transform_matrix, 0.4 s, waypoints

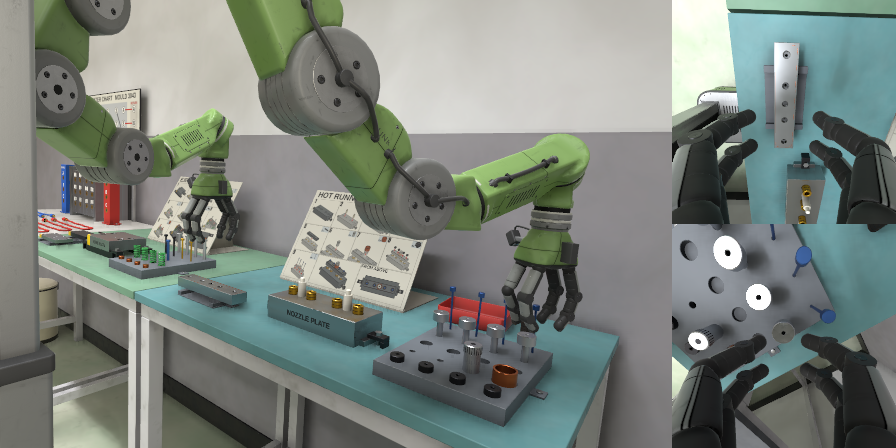R 557 -381 80, -1 1 -100, 85 -53 -1, 36, tips 18 -26 147, 18 26 147, -18 26 147, -18 -26 147. L 432 334 130, 0 0 -100, 100 0 0, 60, tips 18 38 147, 18 -38 147, -18 -38 147, -18 38 147. Base. Camera -197 -546 299, 78 62 -12, 63 -78 6
right matrix: 0.526 0.850 -0.008 0.557 0.850 -0.526 0.006 -0.381 0.001 -0.010 -1.000 0.080; gripper: 0.036; thumb: 0.018 -0.026 0.147; index: 0.018 0.026 0.147; middle: -0.018 0.026 0.147; ring: -0.018 -0.026 0.147
left matrix: -0.001 1.000 0.003 0.432 1.000 0.001 -0.001 0.334 -0.001 0.003 -1.000 0.130; gripper: 0.060; thumb: 0.018 0.038 0.147; index: 0.018 -0.038 0.147; middle: -0.018 -0.038 0.147; ring: -0.018 0.038 0.147
base: 0.000 0.000 0.000

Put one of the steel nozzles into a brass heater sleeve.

right matrix: 0.526 0.851 -0.004 0.557 0.851 -0.526 -0.001 -0.381 -0.003 -0.003 -1.000 0.074
left matrix: 0.002 1.000 0.002 0.431 1.000 -0.002 0.001 0.335 0.001 0.002 -1.000 0.129
